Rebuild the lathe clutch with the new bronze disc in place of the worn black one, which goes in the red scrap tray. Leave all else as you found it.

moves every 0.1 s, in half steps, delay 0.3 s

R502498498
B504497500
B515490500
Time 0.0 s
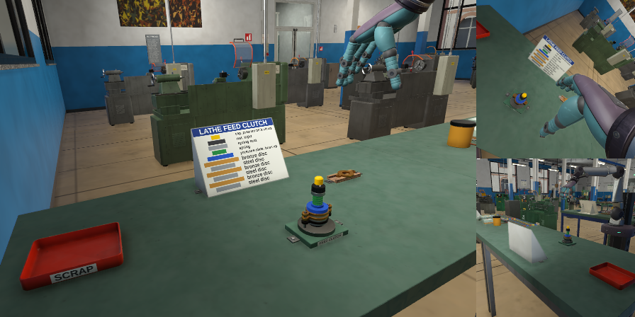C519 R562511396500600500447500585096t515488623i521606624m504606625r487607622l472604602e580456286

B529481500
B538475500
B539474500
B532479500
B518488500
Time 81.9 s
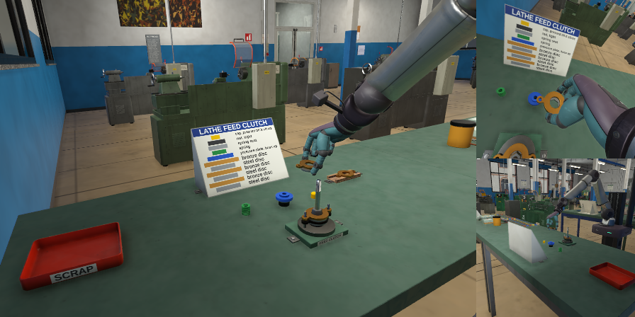C519 R545568431468595495481498598026t515518624i515574625m506545563r490543556l478542551e587465338

R500502498
hold
hold
hold
R502486498
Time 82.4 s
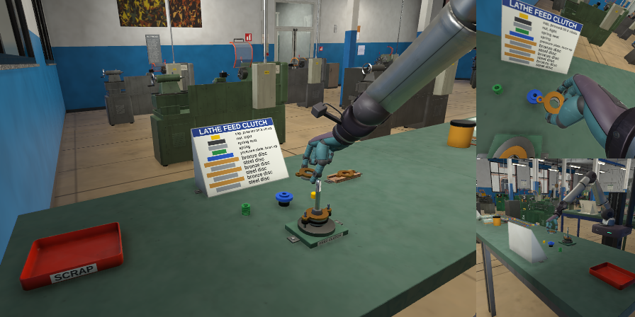C519 R545573432468595496481498598026t515518624i515574625m506545563r490543556l478542551e589468343

R502472498
R502448496
R500432490
R498422478500498500500
R499424464500496500500
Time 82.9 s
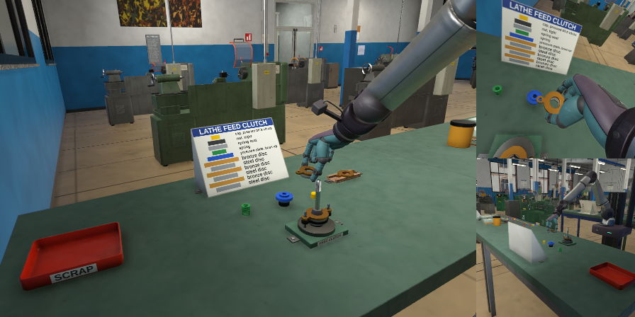C519 R545570432468595496481498598026t515518624i515574625m506545563r490543556l478542551e589467342

R497436442
R496450424500496500500
R494468408500496500500
R494482400500496500500
R494494402500496500500
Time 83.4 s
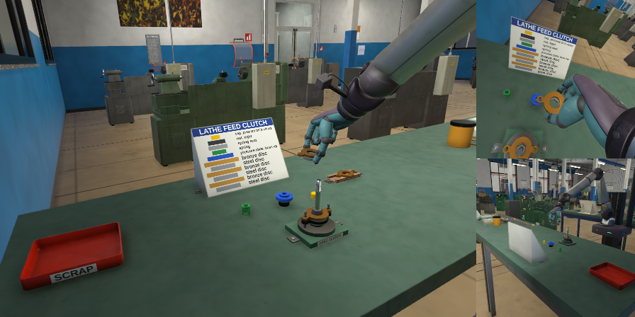C519 R545556425468595496480498598026t515518624i515574625m506545563r490543556l478542551e585462330

R496500412
R496512432
R499522452498498500500
R501534472
R500544486
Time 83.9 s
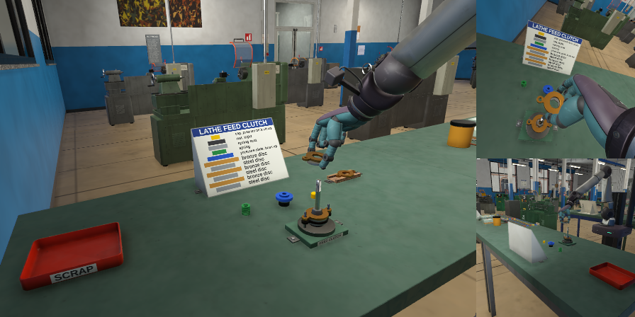C519 R543554406468595495477497597026t515518624i515574625m506545563r490543556l478542551e584457313

R502554494
R502560496
R502572498
R500578500
R500576498e560528579
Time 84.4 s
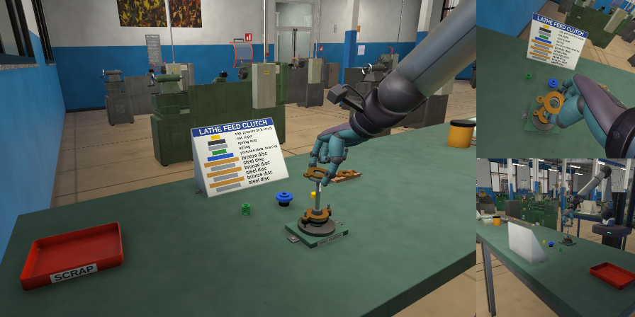C519 R543562402468595494477498597026t515518624i515574625m506545563r490543556l478542551e585457313

R502562498e555528567
R504540496e533520543
R502522496e514512522
Re502504508
hold
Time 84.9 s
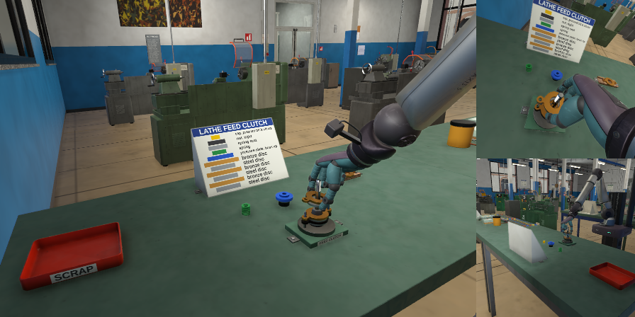C519 R543577402468594494477498597026t515518624i515574625m506545563r490543556l478542551e594461327

hold
hold
hold
R502502498
R502506500502498502500
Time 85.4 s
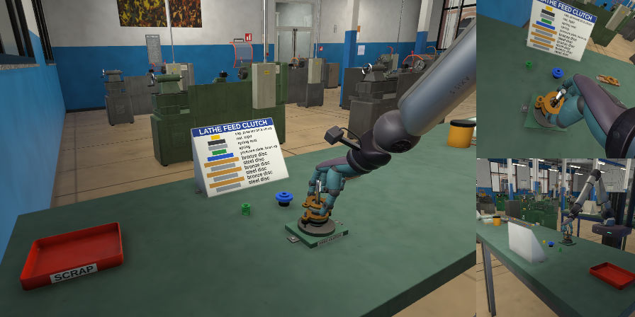C519 R543579401468595494477498597026t515518624i515574625m506545563r490543556l478542551e595463330

R502510500
R502512500
R502510498500500500500
R500508498t500518496
R500506498
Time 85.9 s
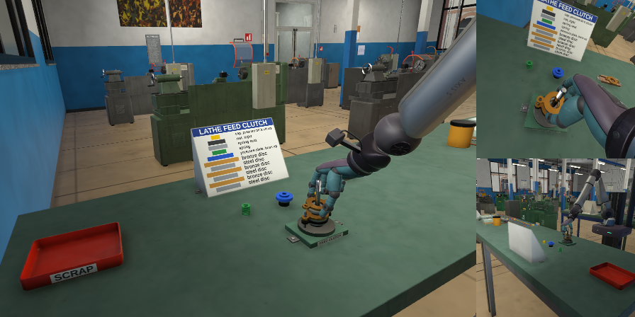C519 R543580402467594494476498597026t515518624i515574625m506545563r490543556l478542551e594463331

R500504498t500513498i502488498
Rt501504500i501496500
R502502498t501499500i500501500
Rt500497500i499503500
Rt500496500i499505500
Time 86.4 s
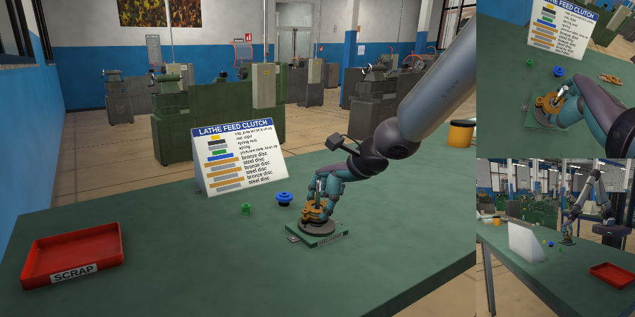C519 R543582401467594494476498597026t515518624i515574625m506545563r490543556l478542551e592463332

Rt500493500i500508500m500499505r500498503l501498502
Rt500494500m500498507r500496505l500499503
Rt500498500i501503500m500498507r500499505l500498506
Rm500500506r500500503
Ri500499500m500501504r500500502l500500503
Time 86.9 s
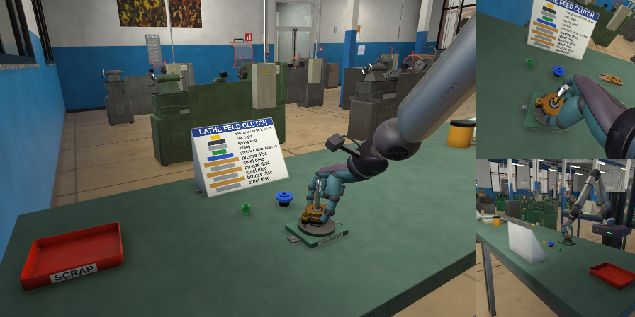C519 R543582401468594494476498597037t516511625i515582625m506544566r490542558l479540553e592463333

Rm500501503r500500502l501500502
Rr500500502
Rr500500502
Rr500500502l500500501
Rr500500502
R500492498
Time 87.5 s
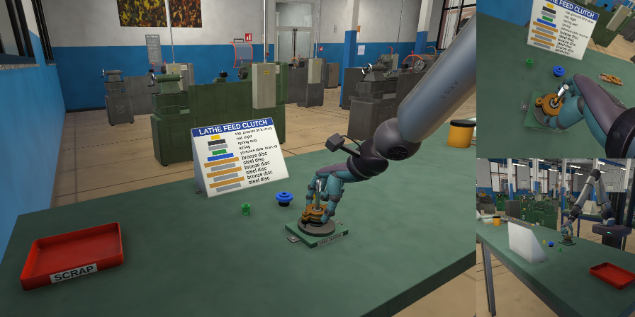C519 R543582401468594494476498597038t516510625i515583625m506543574r490541564l479539559e592463333

R500478498
R500466498
R502456500
R502452500
R502452500
R500448498
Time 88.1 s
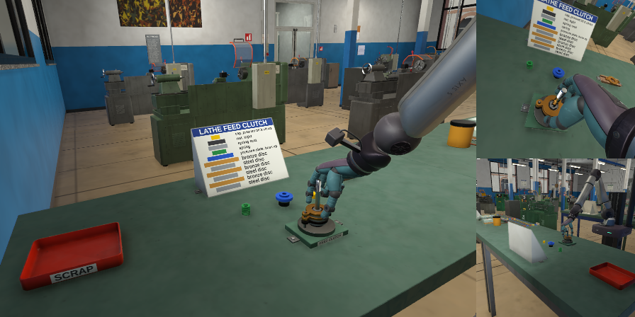C519 R543579401467594494476498597038t515510625i515583625m506543574r490541566l478539560e594463331

R500432498
R502418498
R502422496
R502440496
R504464498
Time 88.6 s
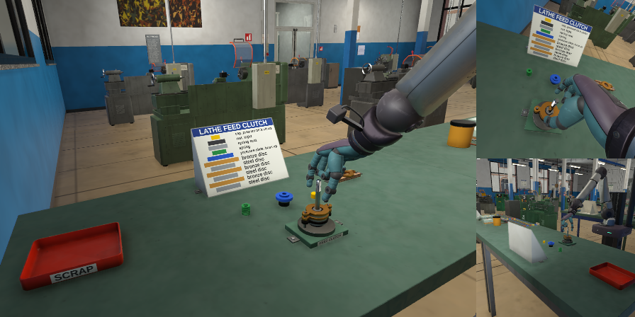C519 R543567402467594494476497597038t515510625i515583625m506543574r490541566l478539560e589459321

hold
hold
hold
hold
Rt499499500i500502500m500500501
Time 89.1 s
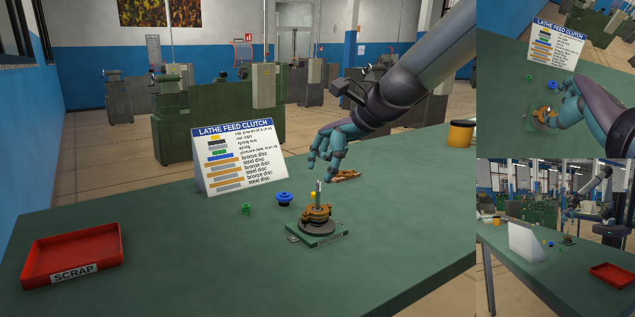C519 R543558401467594494476498597038t515510625i515583625m506543574r490541566l478539560e585456311

Rt499494501i502508501m499501514
Rt500486500i505516500m498517537
Rt500482499i506518499m499541546
Rt500484497i506513498m501552532
Rt500491498i504506499m502541512
Rm501525501
Ri501503499
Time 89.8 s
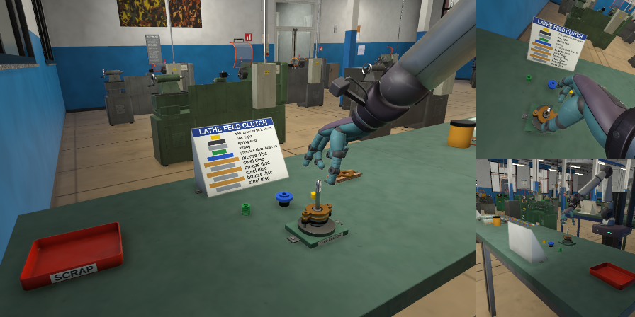C519 R543558401467594494476498597078t515493624i521602625m505571620r490541566l478539560e585456311

Rm500505500
Rt500501500i500499500m500498500
R500492502t500512501i500488501m500487500
R498480508500500498500t500516501i500488500
R489474526500500494500t500515501i500491499m500488500
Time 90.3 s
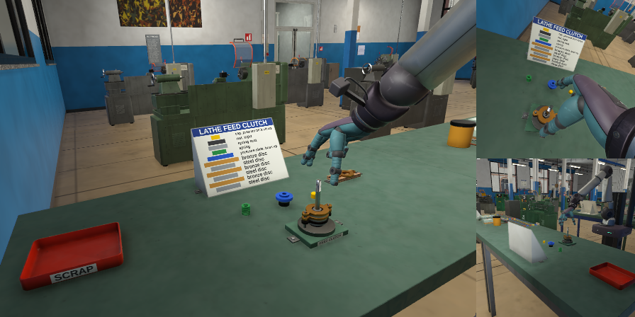C519 R543558401467594494476498597096t515488623i524605625m506606625r490541566l478539560e585456311

R479478552502500490500t500513500i500491499m500488500
R466488579502502486500t500506500i500495500m500495500
R458494605504502482500t500505500i500494500m500495500
R453508617504502478500t500503500i500498500m500499500
R451524621505502476500t500509500i500496500m500495500r500500498l501500498
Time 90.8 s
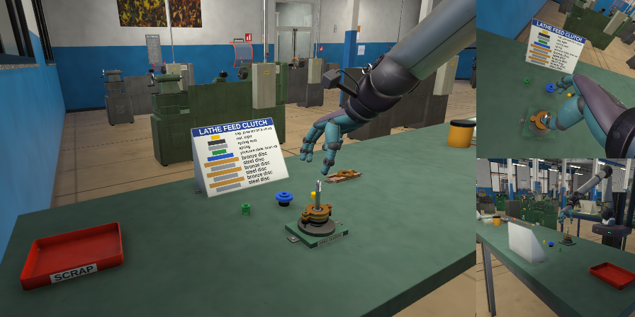C519 R541554407471596495476498597063t515508624i523587625m506586625r490541566l478539560e584457312

R456548605505502474500t500503500m500498500r500499500l501500500
R464570583505502476500t500498500i500499500
R475590555506502478500r500500501l500500501
R485604532506502482500
R492602516504500484500
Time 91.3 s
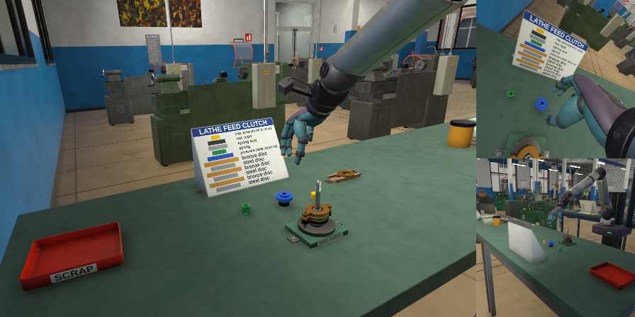C519 R532559430486599497477500597052t515515624i523582625m506582625r490540565l479539559e574462331

R498592506502500488500
R500568500502500492500
R502542498
R502518498502500498500
R502506498
